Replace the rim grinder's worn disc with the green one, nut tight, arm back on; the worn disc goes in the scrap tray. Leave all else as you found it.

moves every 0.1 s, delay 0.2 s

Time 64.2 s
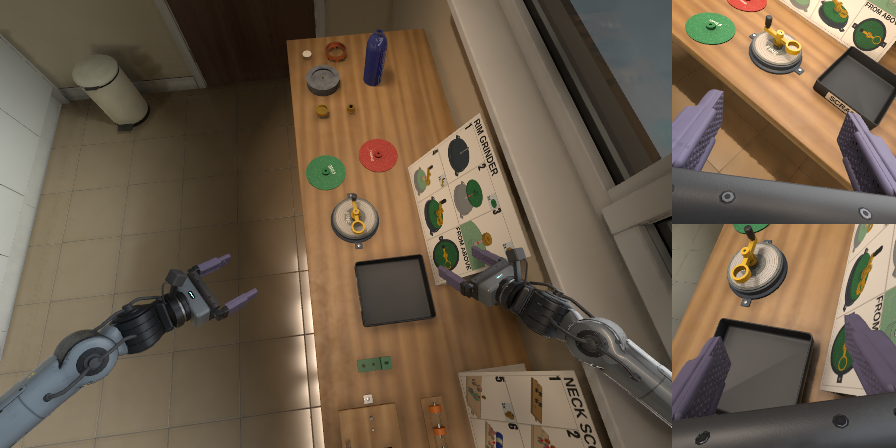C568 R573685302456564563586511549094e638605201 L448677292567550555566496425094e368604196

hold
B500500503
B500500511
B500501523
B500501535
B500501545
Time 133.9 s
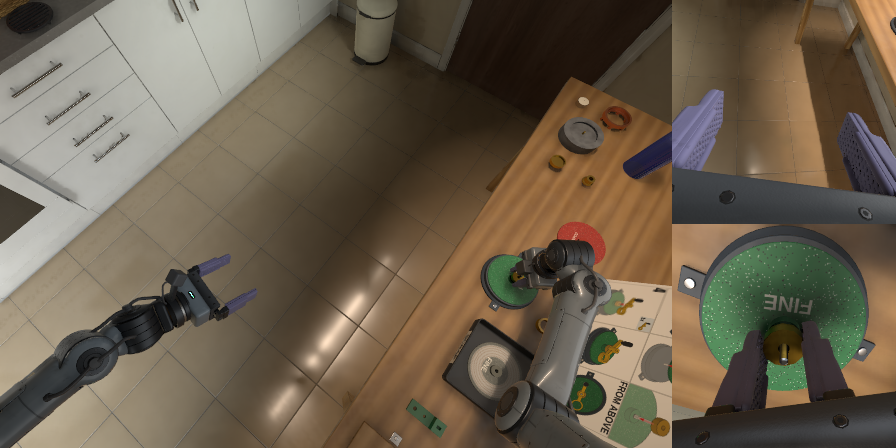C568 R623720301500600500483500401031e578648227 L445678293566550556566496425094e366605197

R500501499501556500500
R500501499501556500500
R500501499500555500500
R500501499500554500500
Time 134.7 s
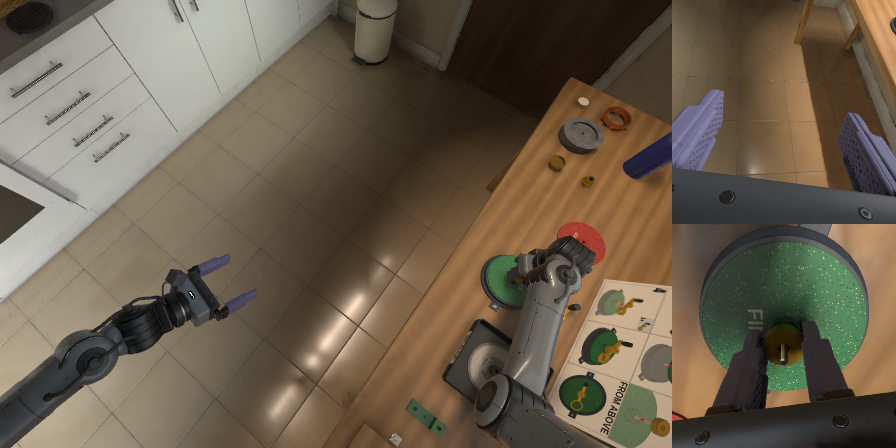C568 R623720301500600500404500528031e570649229 L445678293566550556566496425094e366605197

R499501499501554500500
R499501500501554500500
R499501500500554501500
R499501500500554501500
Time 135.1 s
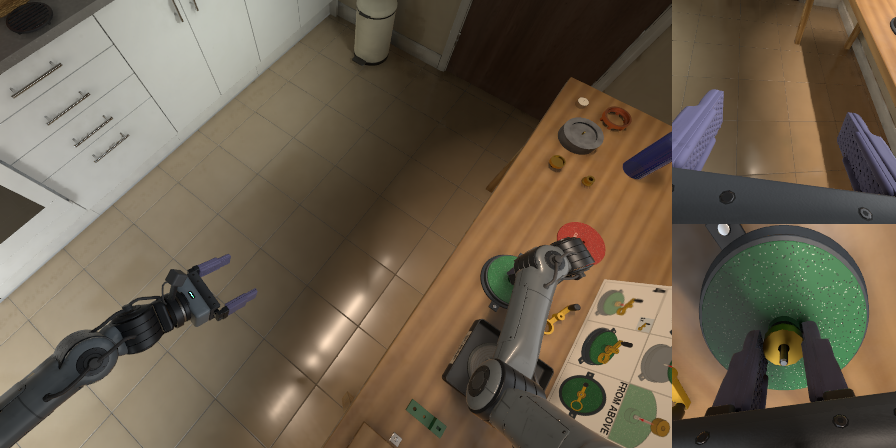C568 R623720301501600500456500590031e567648236 L445678293566550556566496425094e366605197

R499501500501554500500
R499501500501554500500
R499501500501554500500
R500501500501554500500
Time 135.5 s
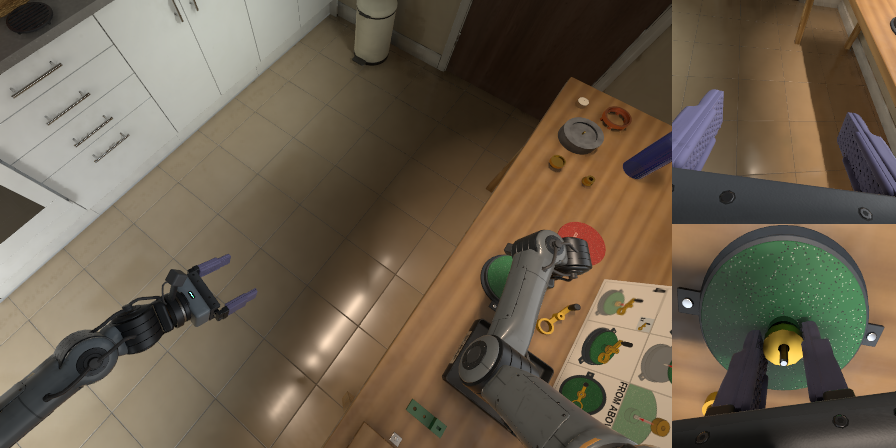C568 R623720301501600500537500593031e565645245 L445678293566550556566496425094e366605197

R500501500501553500500
R500501501501554500500
R500501501501554500500
R500501501500554500500
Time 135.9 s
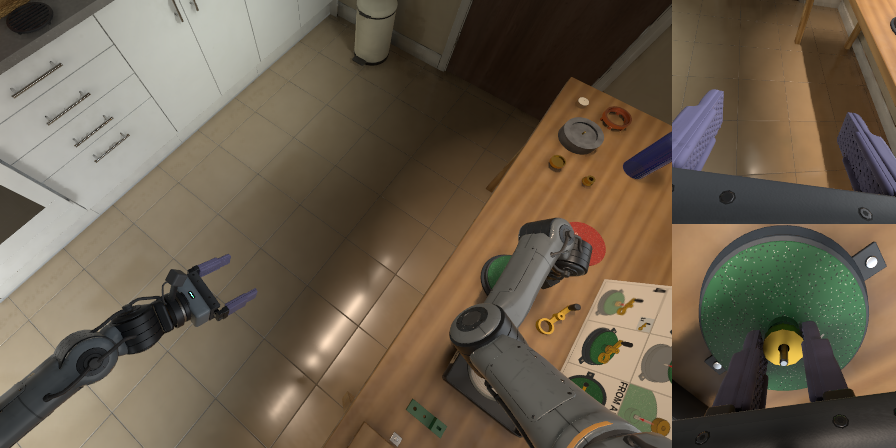C568 R623720301500600500594500535031e561640258 L445678293566550556566496425094e366605197

R500501501500553500513
R500501501501545500500
R500501501501535500500
R500501501500520500500
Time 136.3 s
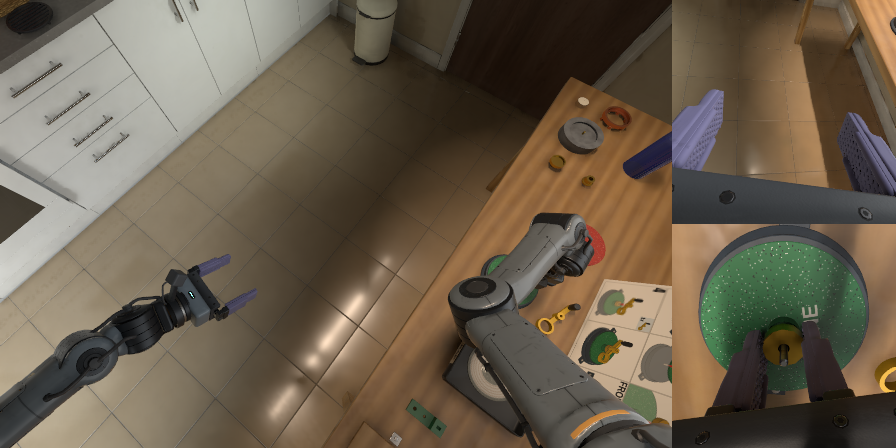C568 R623720301500600500590500456031e558633268 L445678293566550556566496425094e366605197

R501500500500507499500
R501499500e500502497
hold
hold
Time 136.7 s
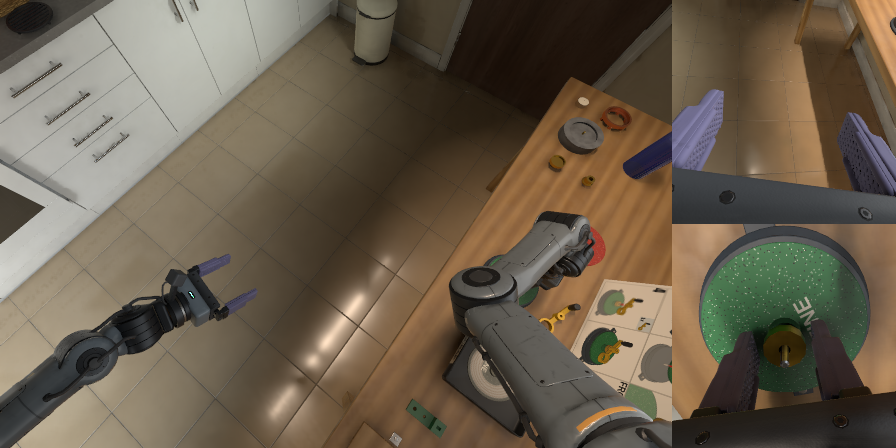C568 R623720301500600500576500434044e557630272 L445678293566550556566496425094e366605197

hold
hold
R500500500500477500500
R501500500500454500500
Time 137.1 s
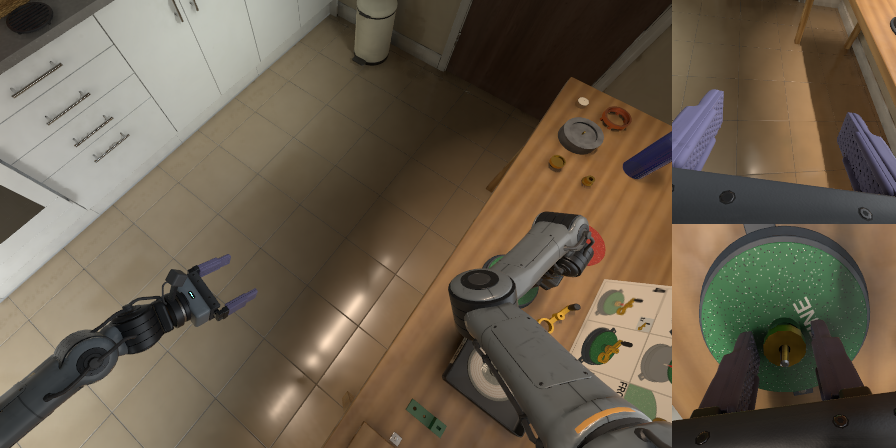C568 R623720301500600500576500435044e557630271 L445678293566550556566496425094e366605197

R500501499500446500500
R500500500500445500500
R500500500500446500500e506516477
R500500500500446500500
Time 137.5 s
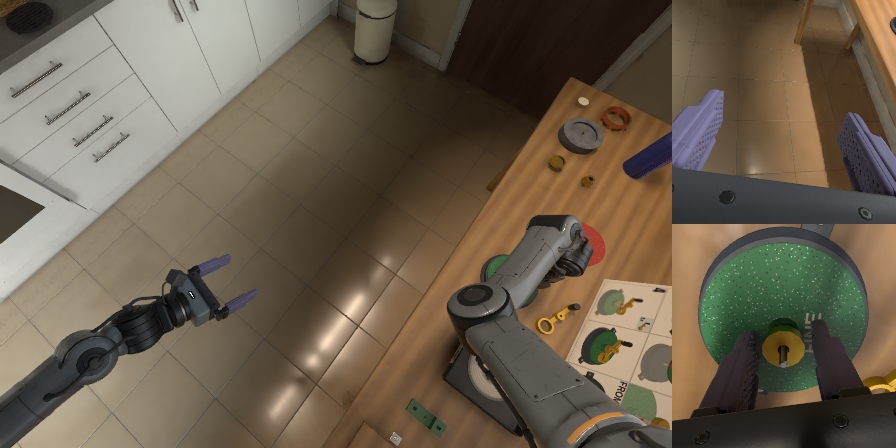C568 R623720301500600500600500495044e558634266 L445678293566550556566496425094e366605197

R500501499500446500500
R500500500500446501500
R500500500500446501500
R500500500500446500500
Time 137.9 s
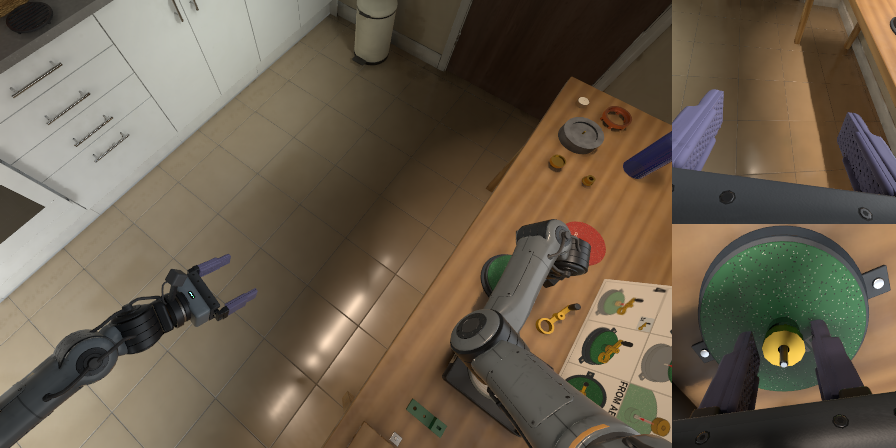C568 R623720301501600500571500571044e561641255 L445677293566550556566496425094e366605197

R500500500501446500500
R500500500501446501500
R500500500500446500500
R500500500500446500500
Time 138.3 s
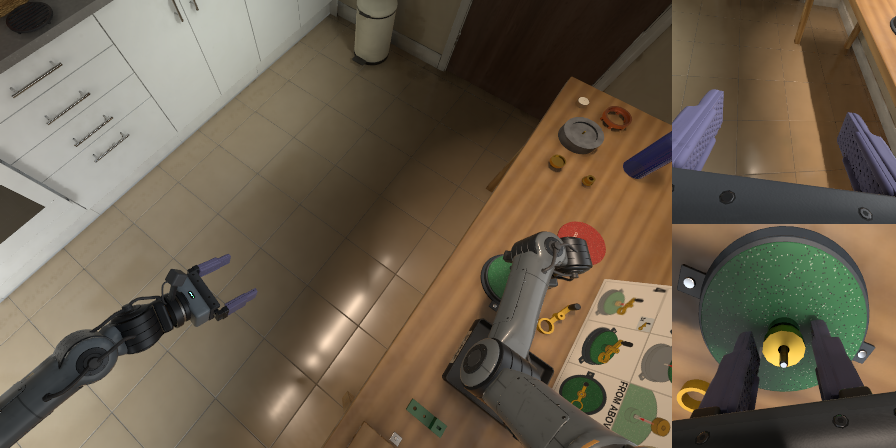C568 R623720301500600500495500600044e565645244 L445678293566550556566496425094e366605197

R500500500501447500500
R500500500501447500500
R500500500500447500500
R501500500500446500500
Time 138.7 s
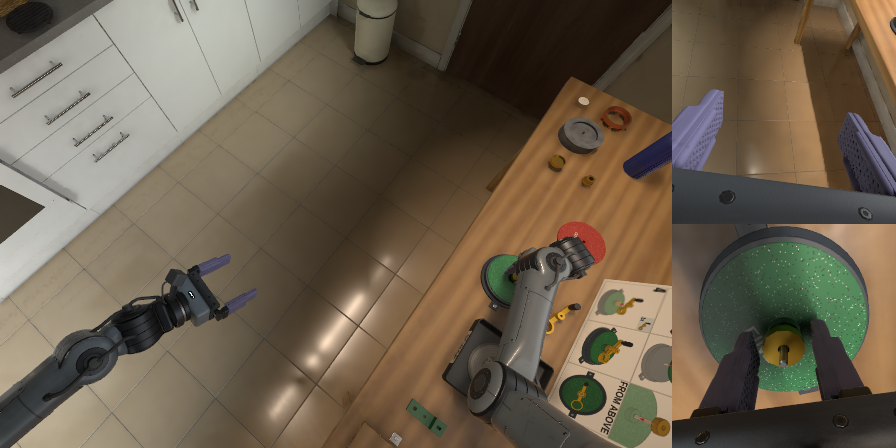C568 R623720301500600500422500563044e568648235 L445678293566550556566496425094e366605197

R500500500500446501500
R500500500500447501500
R500500500501446500500
R500500500501446500500
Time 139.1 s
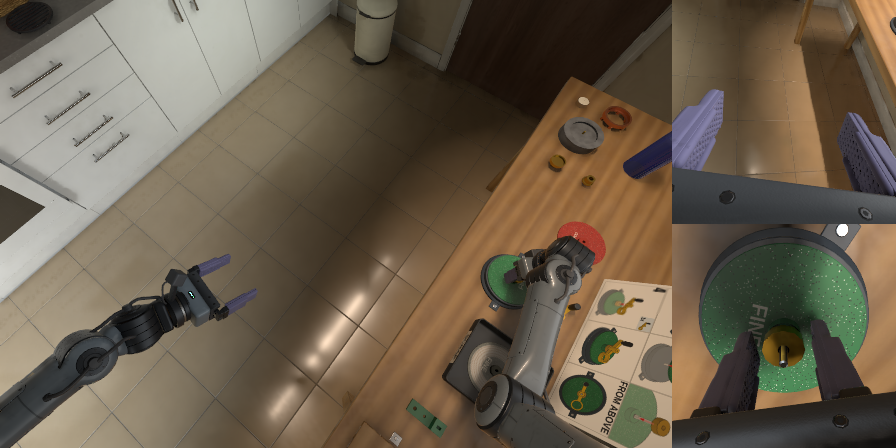C568 R623720301500600499401500485044e570649230 L445678293566550556566496425094e366605197

R500500500500447500500
R500500501500447500500
R500500500500446501500
R500500500500446501500
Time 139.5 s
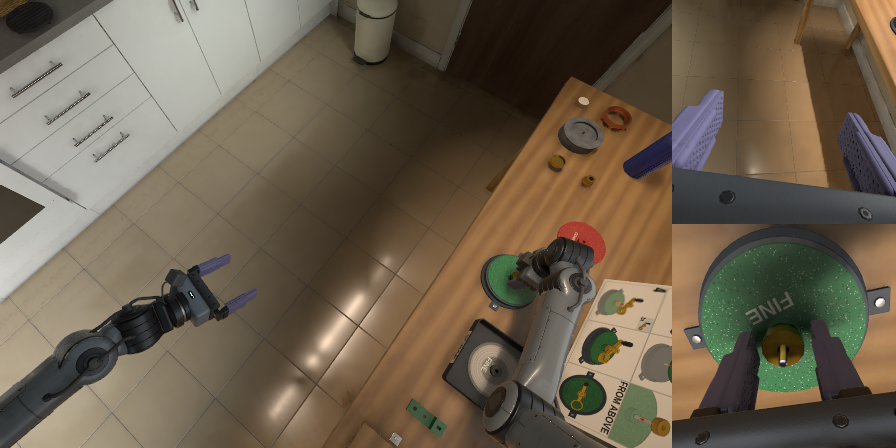C568 R623720301501600500444500417044e573649227 L445678293566550556566496425094e366605197

R500500500500446500500
R500500500500446500500
R500499500500446501500
R500499501500447501500e519494502
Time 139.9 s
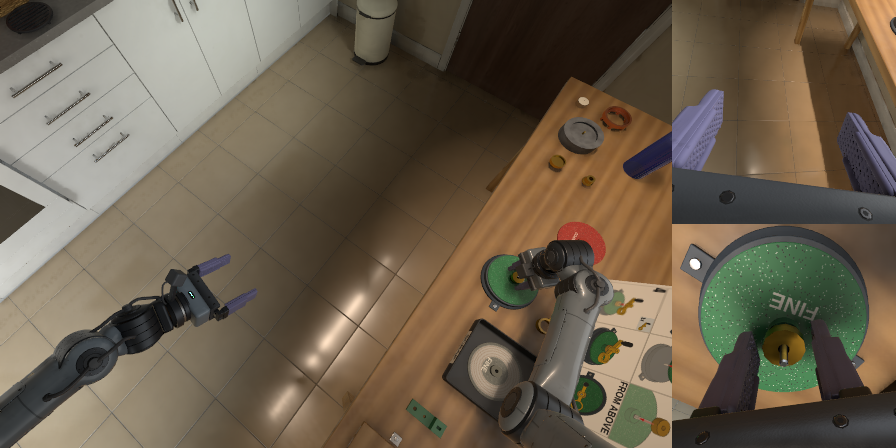C568 R623720301501600500525500403044e580648227 L445678293566550556566496425094e366605197

R500500501500447500500
R500500500500447500460e525492501
R501500499500454501460
R500500500500464501460
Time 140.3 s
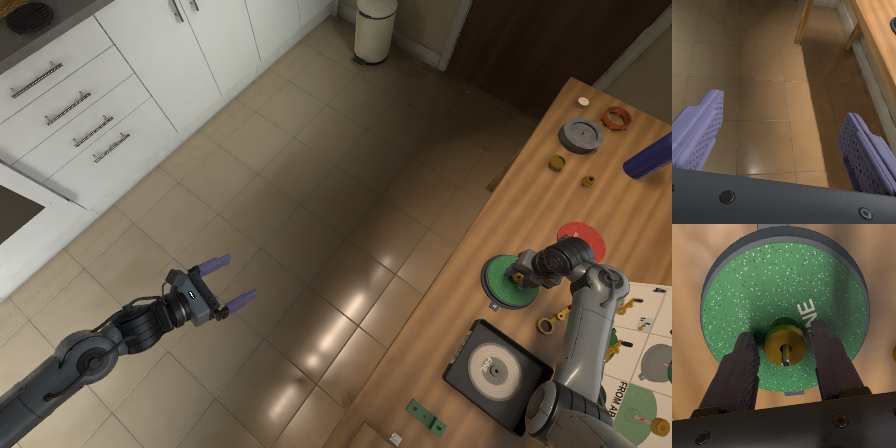C568 R623720301501600500588499453044e589645227 L445678293566550556566496425094e366605197

R500500500500480501500
R500500500500494500500
R499500500500499500466
R500500500
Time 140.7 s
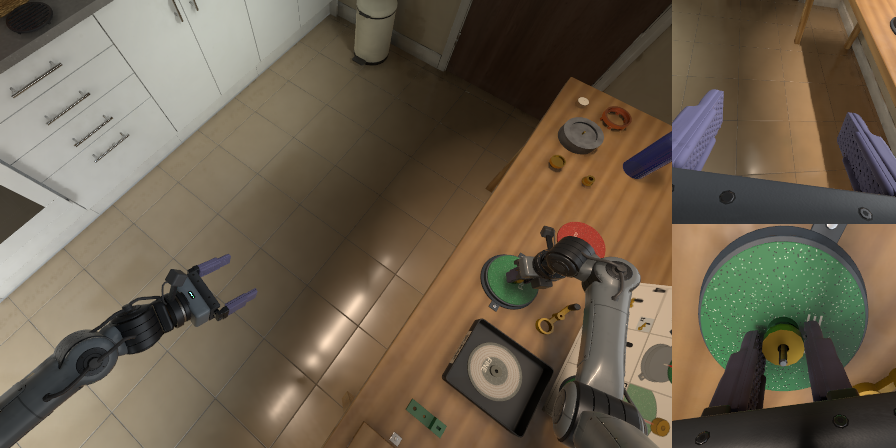C568 R623720301500600500600500495031e598642228 L445678293566550556566496425094e366605197

hold
hold
R500500500500524500500e484506500
R500500500500547500500
R500500501500554500500
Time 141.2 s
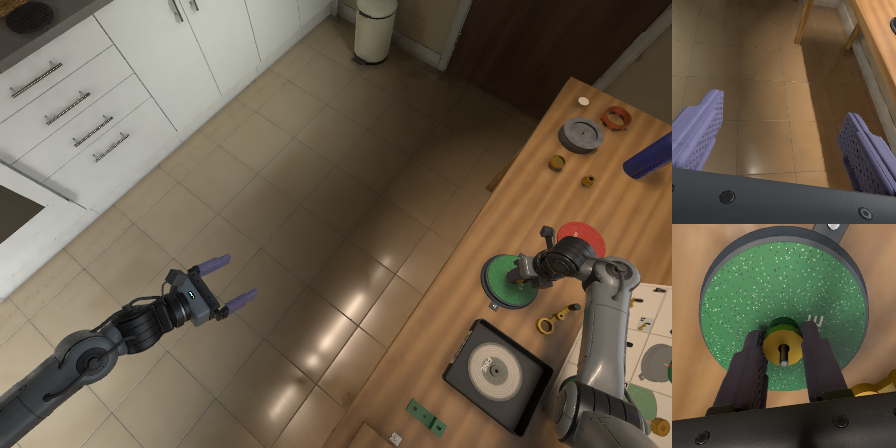C568 R623720301500600500600500491030e598642228 L445678293566550556566496425094e366605197

R500500500500555500500e472509499
R500500500500555500500
R500500500500555500500
R500500500500555500500
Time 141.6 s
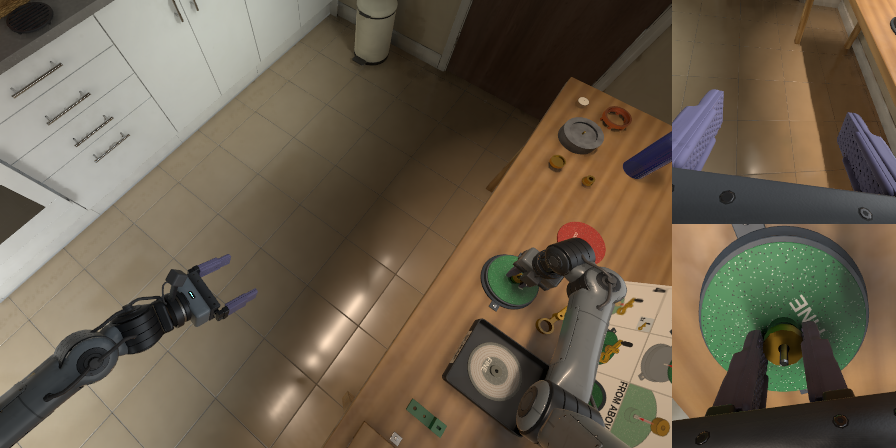C568 R623720301500600500562500421030e586646228 L445678293566550556566496425094e366605197

R500500500500555500500
R500500500500555500500
R500500500501555500500
R500500500500555500500
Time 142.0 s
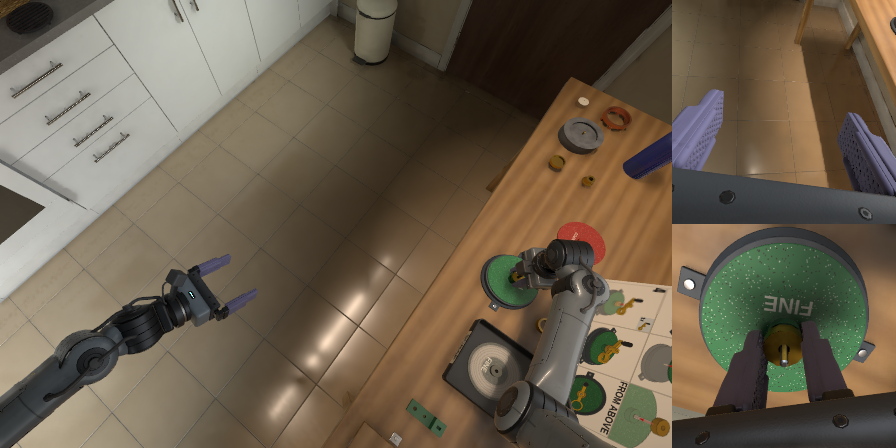C568 R623720301500600500483500401030e578648227 L445678293566550556566496425094e366605197

R500500500500555500500
R499500500500555500500
R500500500500555500500
R500500501500555500500
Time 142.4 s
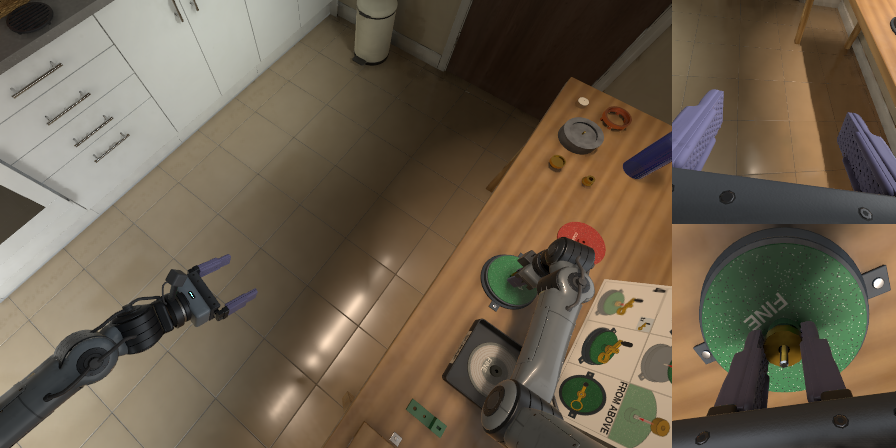C568 R623720301500600500415500447029e573649228 L445678293566550556566496425094e366605197

R500500501500554500500
R500500501500554500500
R500500501500555500500e493499513
R500500501500555500500
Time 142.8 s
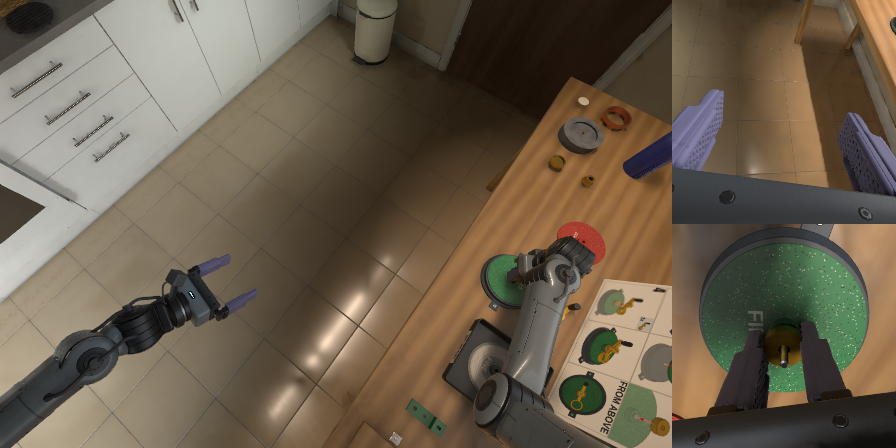C568 R623720301500600500404500527029e570649230 L445678293566550556566496425094e366605197

R500500501500554500500
R500500500500554500500
R500500500500555500500
R501500500500555500500
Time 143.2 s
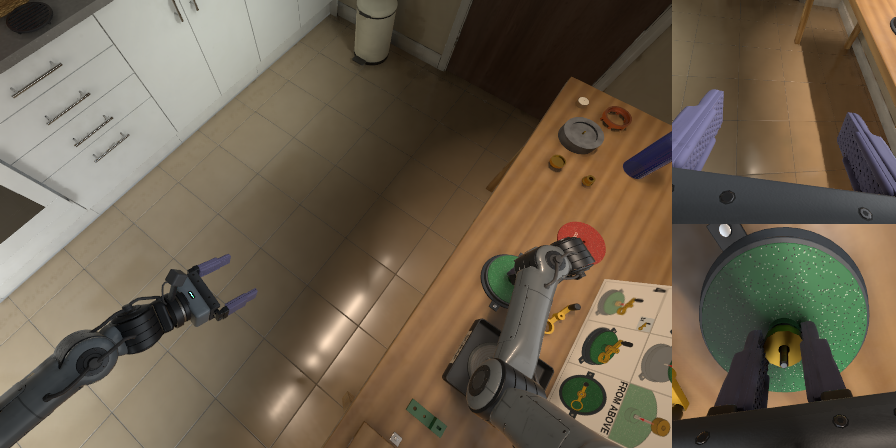C568 R623720301500600500455500589029e568648236 L445678293566550556566496425094e366605197

R501500500500555500500e491490529
R501500500500554500500
R501500500500554500500
R501500500500555500500
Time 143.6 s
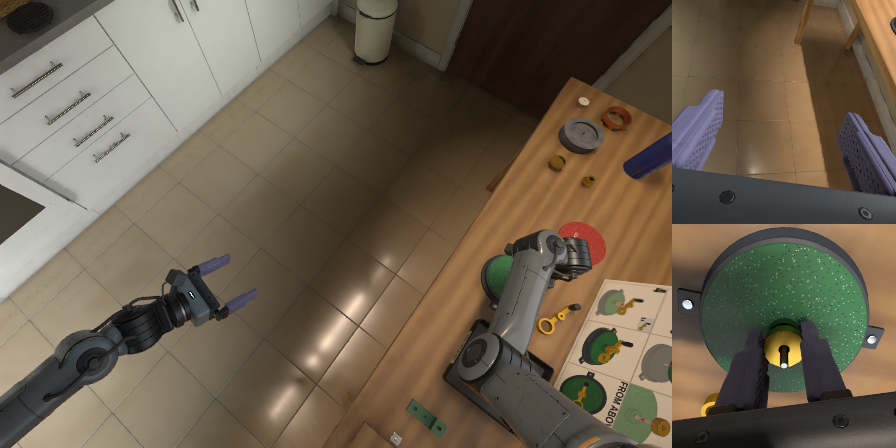C568 R623720301500600500536500593029e565645246 L445678293566550556566496425094e366605197

R501500500500555500500
R500500500500554500500
R500500500500554500500
R500500500500554500500e495487519
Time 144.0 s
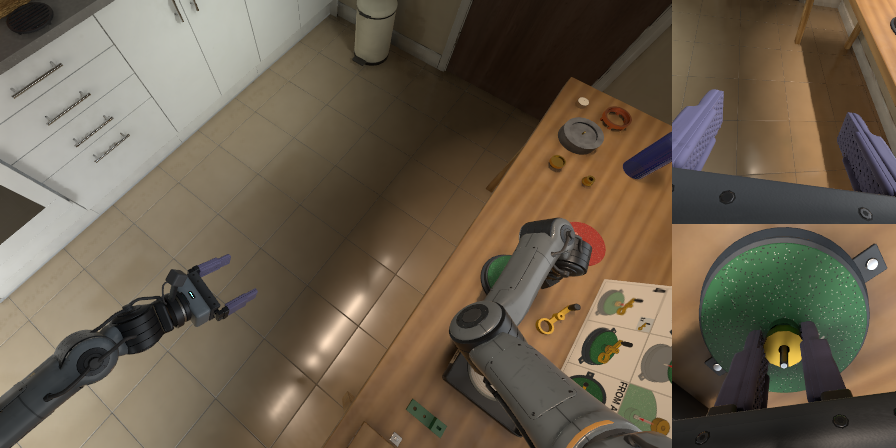C568 R623720301500600500594500535029e560639259 L445678293566550556566496425094e366605197

R500500499500553500515
R500500499500546500500
R500500500500536500500
R500500500500521500500
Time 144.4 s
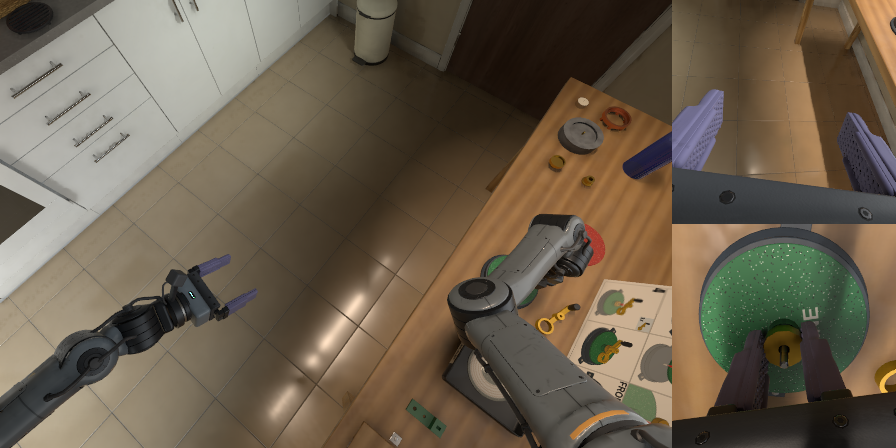C568 R623721301500600500590500457029e558633268 L445678293566550556566496425094e366605197

hold
hold
hold
R500500500
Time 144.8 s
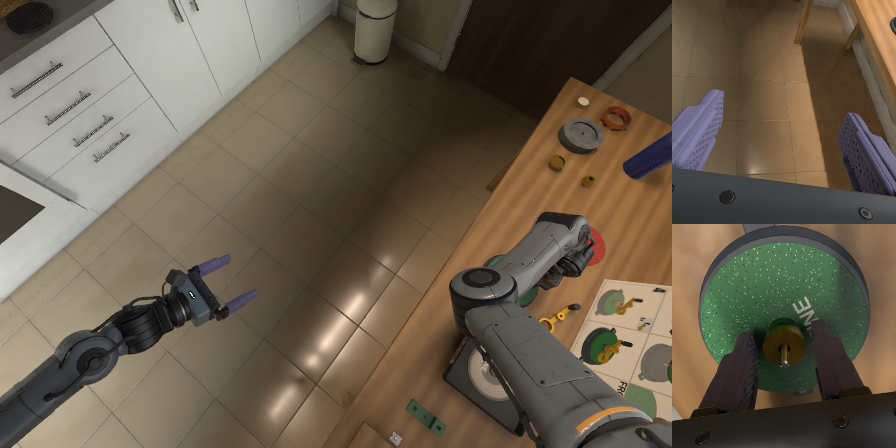C568 R623721301500600500576500435044e557630271 L445678293566550556566496425094e366605197

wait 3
R500500500500477500500
R500500500500454500500
R500500499500446500500
R500500500500446500500e505517478
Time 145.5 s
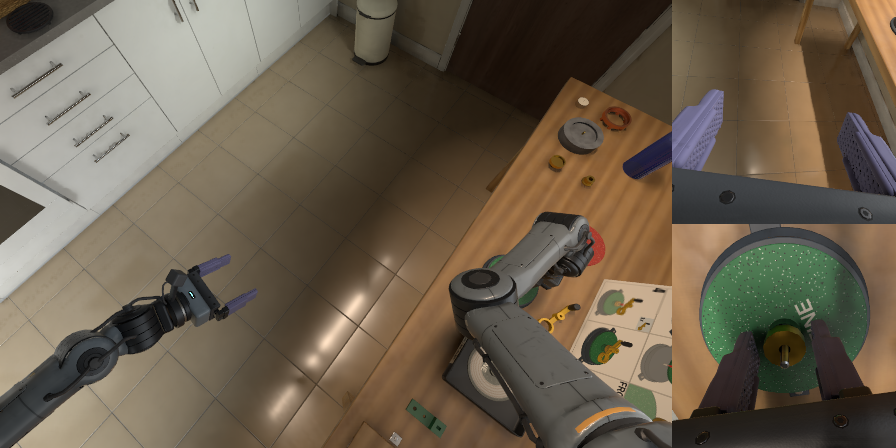C568 R623720301500600500584500446044e558631270 L445678293566550556566496425094e366605197

R500500500500446500500
R500501499500446500500
R500500500500446500500
R500500500500446500500
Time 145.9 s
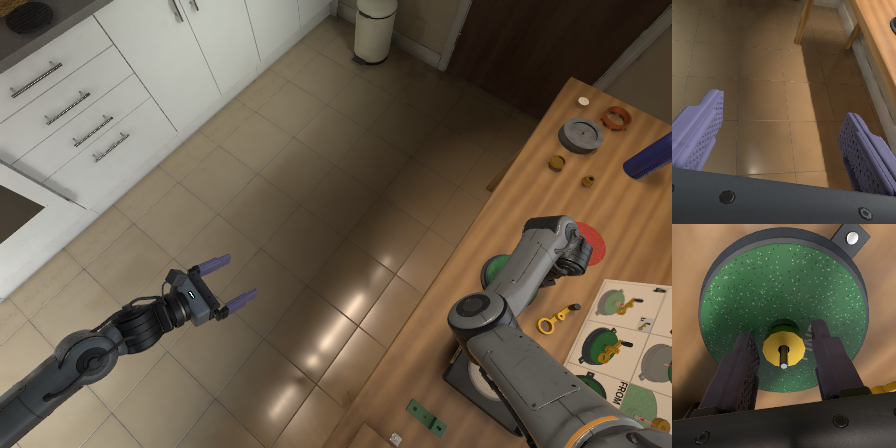C568 R623720301500600500597500526044e560638261 L445678293566550556566496425094e366605197

R500500500500446500500
R500501500500446501500
R500500500500446501500
R501500500501446500500
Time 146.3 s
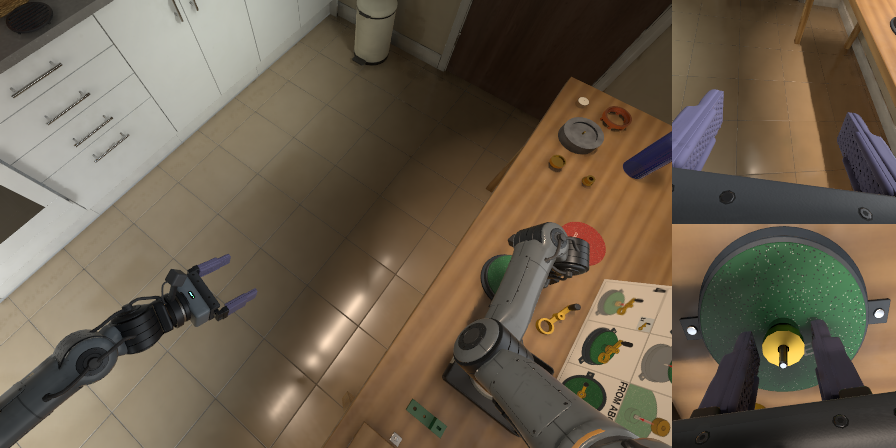C568 R623720301501600500545500589044e563643250 L445678293566550556566496425094e366605197

R500500500501446500500
R500500500500447500500
R501500500500447500500
R500500500501446501500
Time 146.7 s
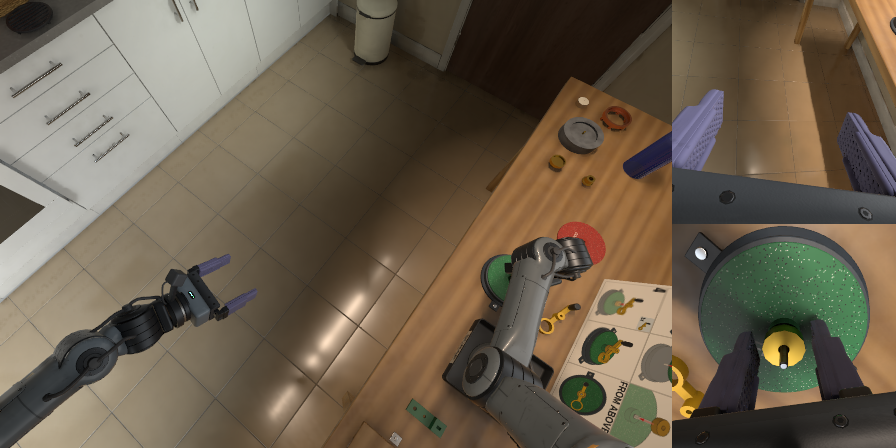C568 R623720301500600500464500593044e567647239 L445678293566550556566496425094e366605197

R500500500501446501500
R500500500500447500500
R500500500500447500500
R500500500501446500500
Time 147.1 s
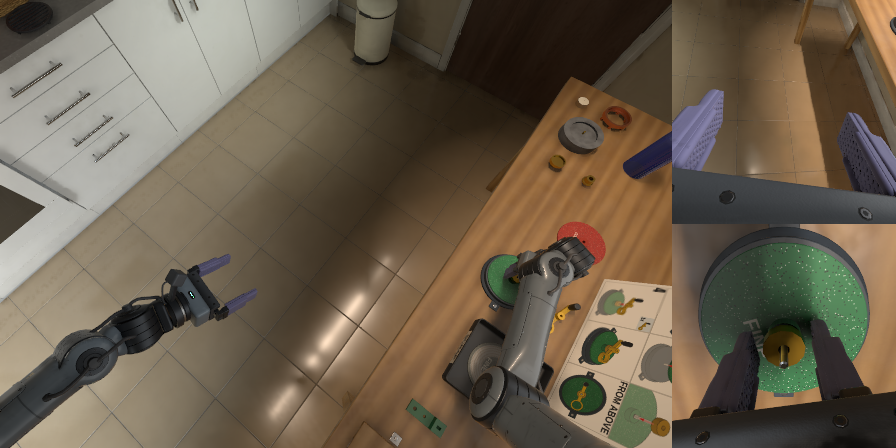C568 R623720301500600500407500536044e569648232 L445678293566550556566496425094e366605197

R500500500501446500500
R500500500500446500500
R500499501500446500500
R500500500500446501500
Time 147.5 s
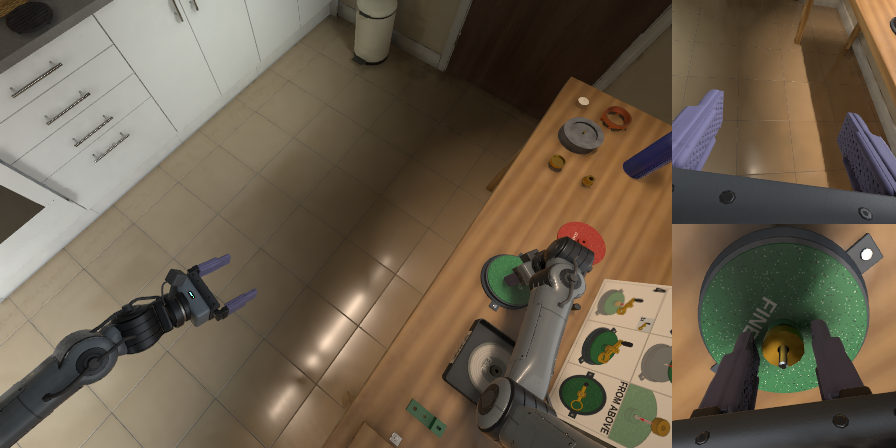C568 R623720301500600500411500455044e571649228 L445678293566550556566496425094e366605197

R500501499500447501500
R501500500500447500500
R500500500500446500500
R500500501500446500500
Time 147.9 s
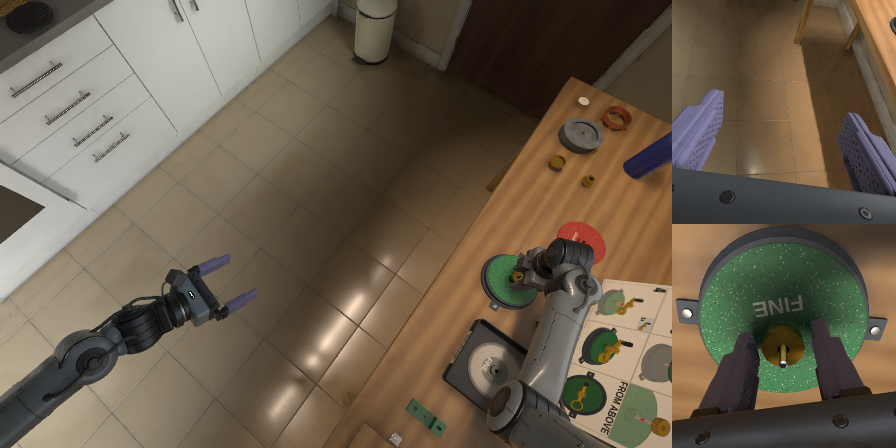C568 R623720301500600500473500404044e576648227 L445677293566550556566496425094e366605197

R500500501500446501500
R500500500500447501500e519494502
R500499500500447500500
R499500500500448500460
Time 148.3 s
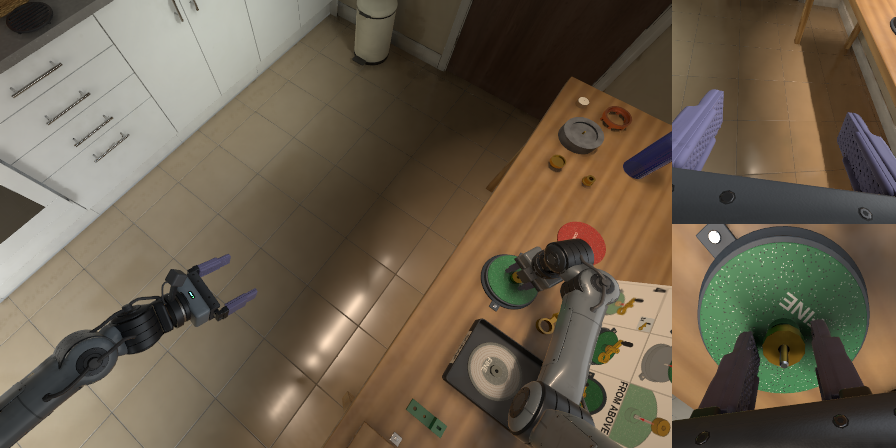C568 R623720301501600500554500416044e584646227 L445677293566550556566496425094e366605197

R500500500500454501460e523492502
R501500500500464501460
R500500500500480501500
R500500500500493500500
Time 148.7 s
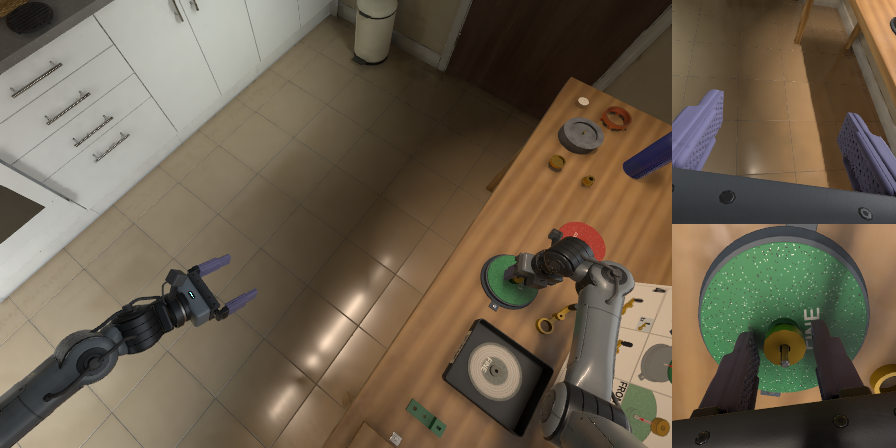C568 R623720301501600500597499477044e594643227 L445678293566550556566496425094e366605197

R500500500500499500463
R500500500
hold
hold
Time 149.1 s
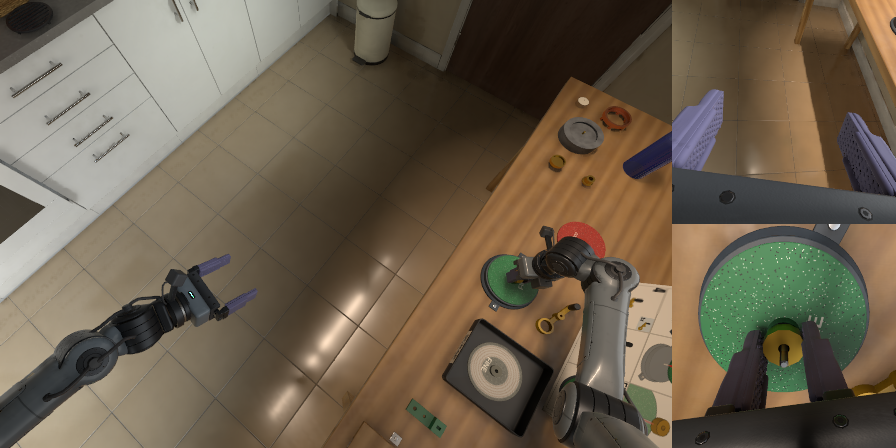C568 R623720301500600500600500496030e598642228 L445678293566550556566496425094e366605197

R500500500500524500500e485506500
R500500500500547500500
R500500500500554500500
R500500500500555500500e472509500
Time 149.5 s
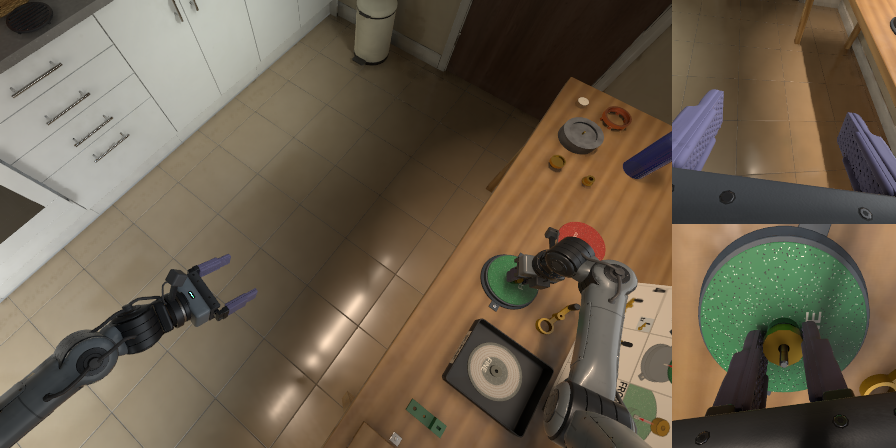C568 R623720301500600500596500471030e595643228 L445678293566550556566496425094e366605197

R500500500500555500500
R500500500500555500500
R500500500500555500500
R500500500500555500500
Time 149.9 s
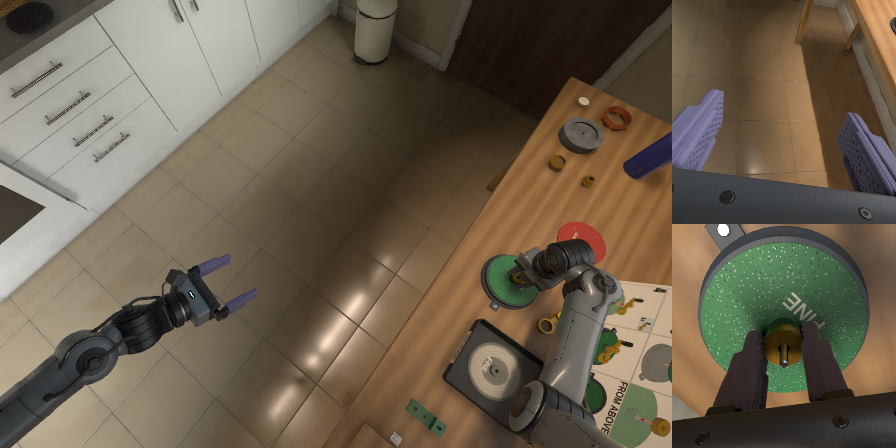C568 R623720301500600500544500410030e584647227 L445678293566550556566496425094e366605197

R500500500500555501500
R500500500501555500500
R500500500500554500500
R500500500500554500500
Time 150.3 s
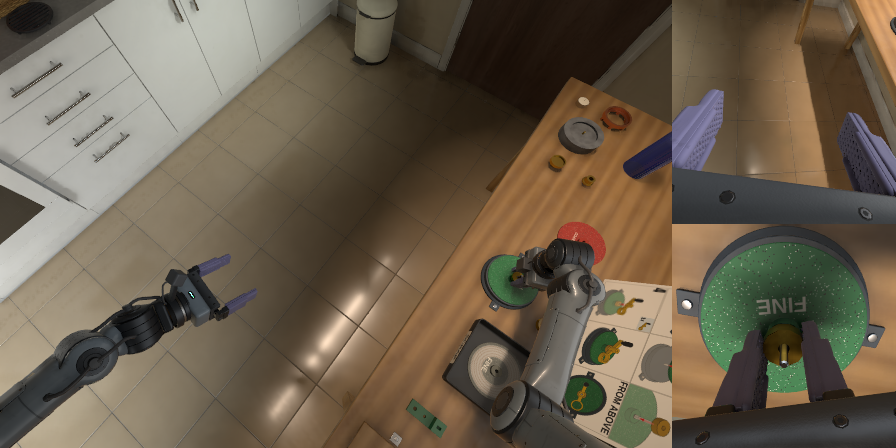C568 R623720301500600500462500407030e576648227 L445678293566550556566496425094e366605197

R500500500500555500500
R500500500500555500500
R500500500500554500500
R500500500501554500500
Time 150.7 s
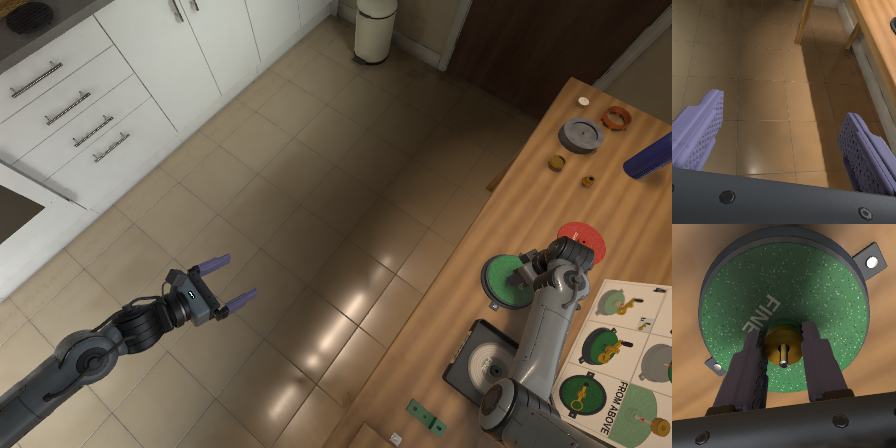C568 R623720301500600500406500466030e572649228 L445678293566550556566496425094e366605197

R500500500501555500500e492498512
R500500500500555500500
R500500500500554500500
R500500500500554500500
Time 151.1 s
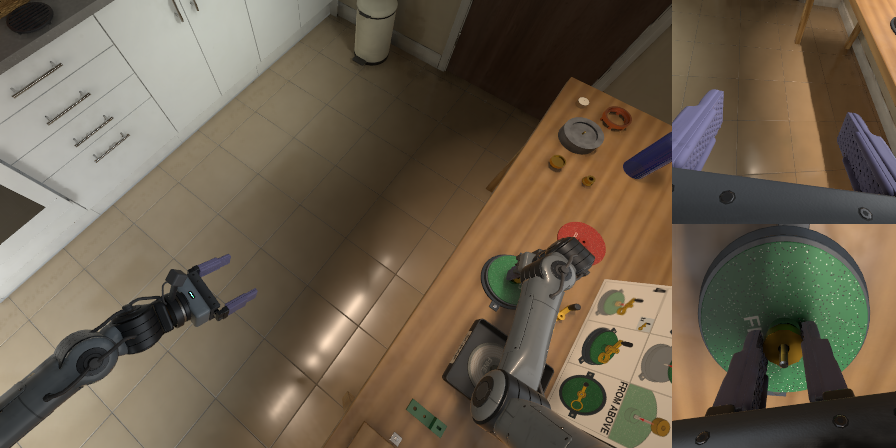C568 R623721301500600500412500547030e569648231 L445678293566550556566496425094e366605197

R500500500500555500500
R500500500500555500500
R500500500500554500500
R500500500501554500500
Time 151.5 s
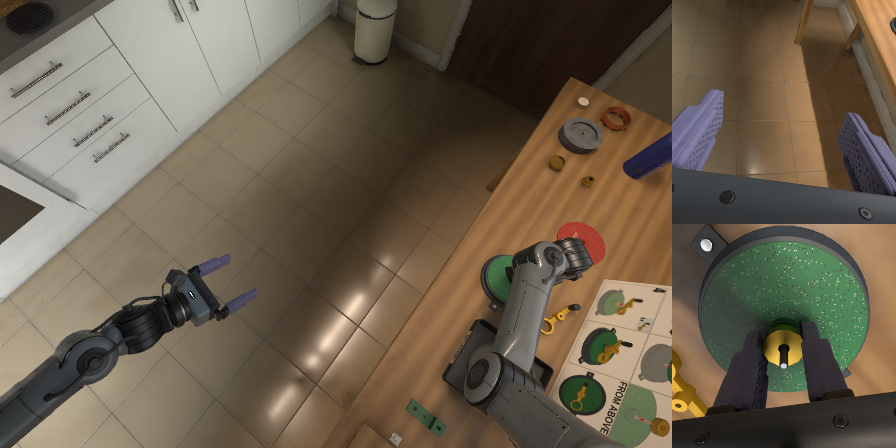C568 R623721301500600500475500597030e567647238 L445678293566550556566496425094e366605197

R500500500501555500500
R500500500500555500500
R500500500500554500500
R500500500500554500500
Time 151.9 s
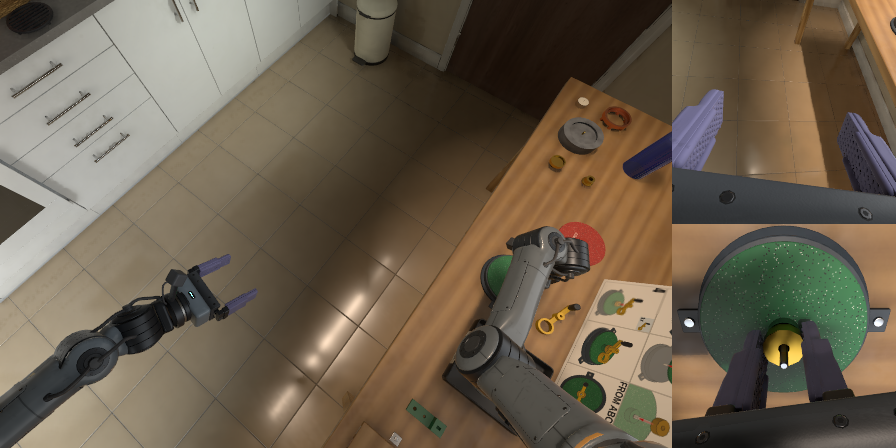C568 R623721301500600500555500583030e563644249 L445678293566550556566496425094e366605197

R500500500501554500500
R500500500501554500500
R500500500500555500500
R500500500500553500514
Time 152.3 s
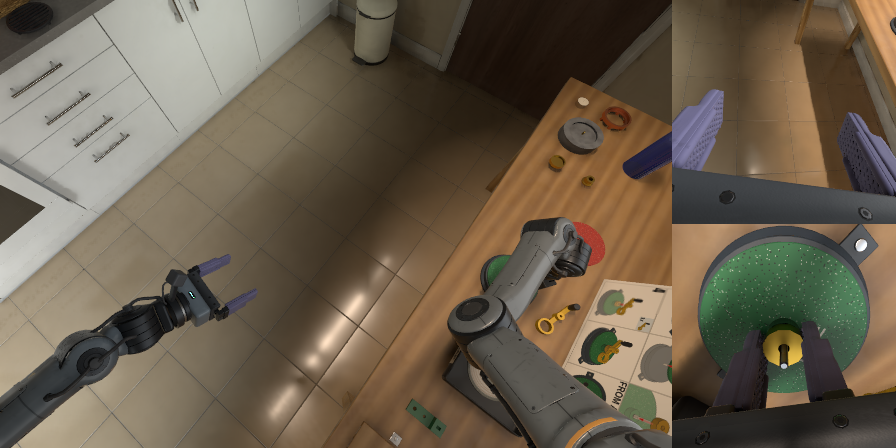C568 R623721301500600500599500516030e559638261 L445678293566550556566496425094e366605197

R500500500500546500500
R500500500500537500500
R500500500500521500500
hold
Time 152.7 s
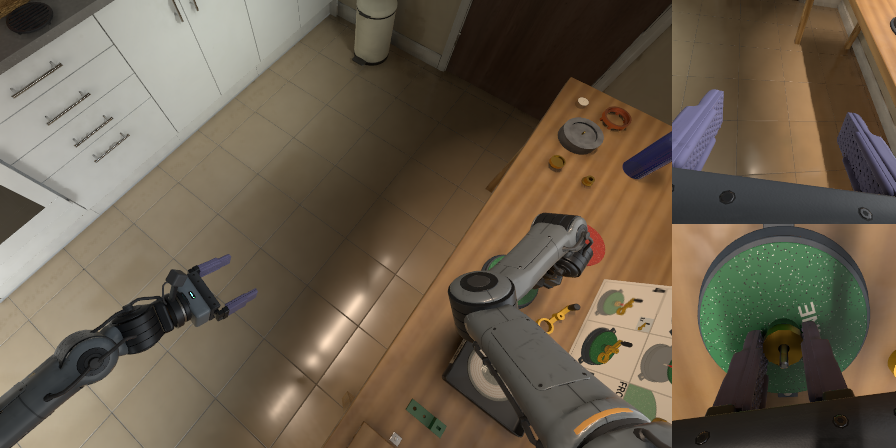C568 R623721301500600500583500444031e557631270 L445678293566550556566496425094e366605197

hold
hold
hold
R500500500500477500500
R500500500500454500500e503514483
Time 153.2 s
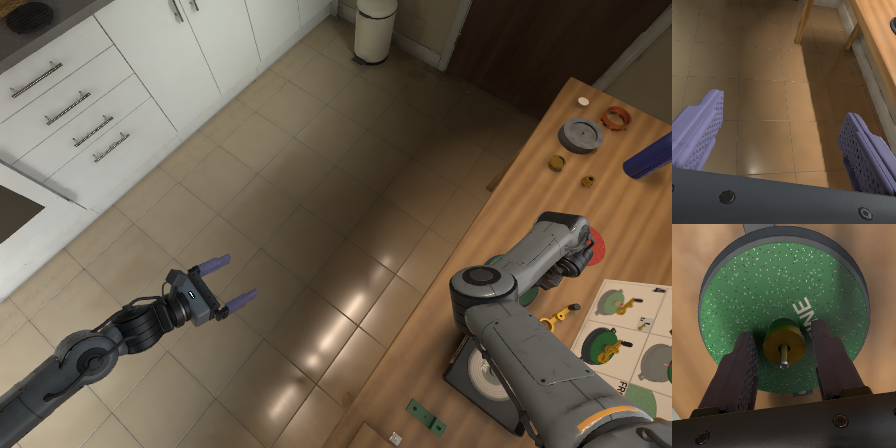C568 R623721301500600500576500435044e557629272 L445678293566550556566496425094e366605197

R500501500500446500500
R500501500500446500500
R500500500500446500500
R500500500500446500500
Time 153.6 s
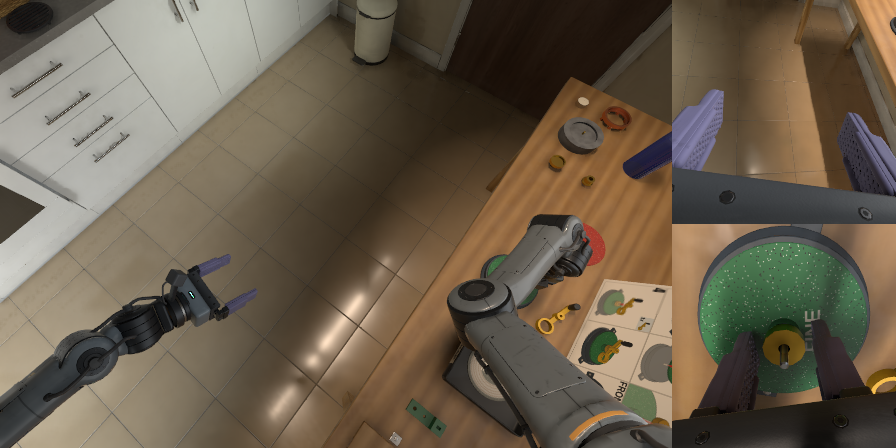C568 R623721301500600500599500485044e558634266 L445678293566550556566496425094e366605197

R500500500500445501500e508515474
R500500500500445501500
R501500499500446500500
R500500500501447500500
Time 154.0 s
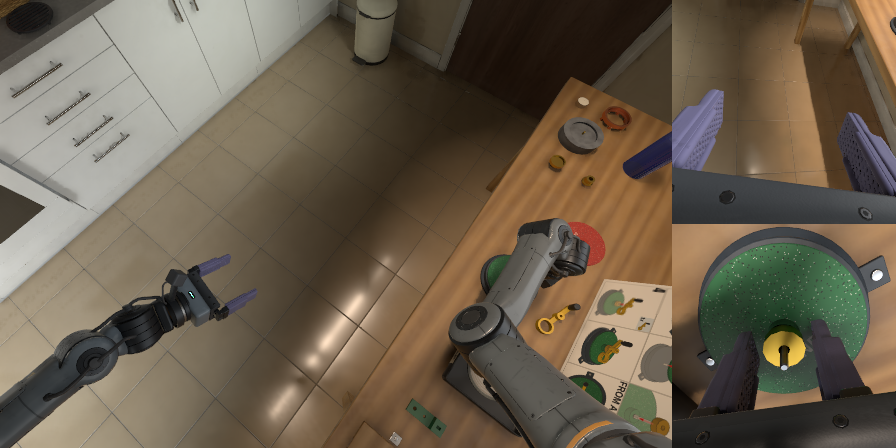C568 R623721301500600500577500563044e561640256 L445678293566550556566496425094e366605197

R500500500501447500500
R500500500500446500500
R500500500500446500500
R500500500500446501500
